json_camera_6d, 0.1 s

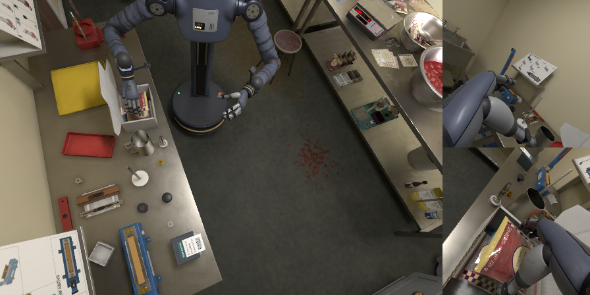R -446 -240 1172, -19 36 91, 25 92 -31, 96, tips 14 -13 121, 21 112 120, 4 111 122, -13 109 119, -28 105 102. L 5 -194 1022, -97 24 -3, -21 -80 57, 96, tips 15 12 123, 21 -106 124, 4 -106 125, -13 -107 122, -28 -104 102. Base. Camera 2062, 11 -33 -94
{"right": {"position": [-0.446, -0.240, 1.172], "rotation": [0.951, -0.167, 0.262, 0.246, 0.919, -0.308], "gripper": 0.096, "thumb": [0.014, -0.013, 0.121], "index": [0.021, 0.112, 0.120], "middle": [0.004, 0.111, 0.122], "ring": [-0.013, 0.109, 0.119], "little": [-0.028, 0.105, 0.102]}, "left": {"position": [0.005, -0.194, 1.022], "rotation": [-0.116, -0.554, -0.824, -0.215, -0.796, 0.566], "gripper": 0.096, "thumb": [0.015, 0.012, 0.123], "index": [0.021, -0.106, 0.124], "middle": [0.004, -0.106, 0.125], "ring": [-0.013, -0.107, 0.122], "little": [-0.028, -0.104, 0.102]}, "base": [0.000, 0.000, 0.000]}

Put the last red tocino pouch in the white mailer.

{"right": {"position": [-0.447, -0.240, 1.172], "rotation": [0.951, -0.159, 0.265, 0.241, 0.919, -0.313], "gripper": 0.095, "thumb": [0.013, -0.010, 0.121], "index": [0.022, 0.109, 0.121], "middle": [0.004, 0.108, 0.123], "ring": [-0.013, 0.108, 0.120], "little": [-0.028, 0.106, 0.102]}, "left": {"position": [0.005, -0.195, 1.022], "rotation": [-0.116, -0.555, -0.824, -0.214, -0.796, 0.567], "gripper": 0.096, "thumb": [0.015, 0.012, 0.123], "index": [0.021, -0.106, 0.124], "middle": [0.004, -0.106, 0.125], "ring": [-0.013, -0.107, 0.122], "little": [-0.028, -0.104, 0.102]}, "base": [0.000, 0.000, 0.000]}
